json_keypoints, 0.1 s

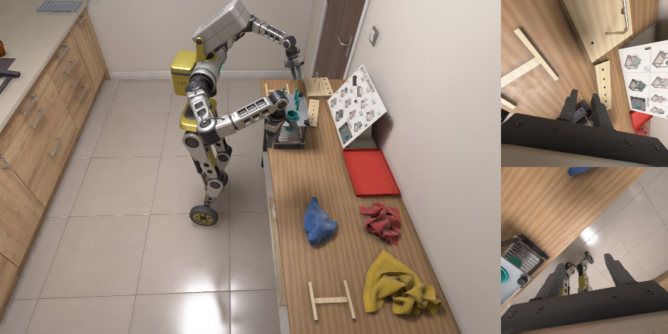R 419 -370 282, 0 0 -100, -32 -95 0, 72. L 500 324 152, 36 -22 -91, 78 -46 42, 26. Base. Camera 443 -1363 1238, -8 65 -76, 99 15 3
{"right": {"points": [419.7, -370.1, 402.1, 434.3, -326.8, 282.0, 404.5, -413.6, 282.2]}, "left": {"points": [457.4, 350.0, 260.6, 518.4, 313.1, 161.4, 482.5, 334.0, 142.1]}, "base": [0.0, 0.0, 0.000]}

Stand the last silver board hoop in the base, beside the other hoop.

{"right": {"points": [420.0, -369.9, 402.9, 434.6, -326.5, 282.9, 404.9, -413.4, 283.0]}, "left": {"points": [484.9, 380.9, 259.5, 553.7, 361.2, 160.4, 513.8, 372.7, 141.1]}}
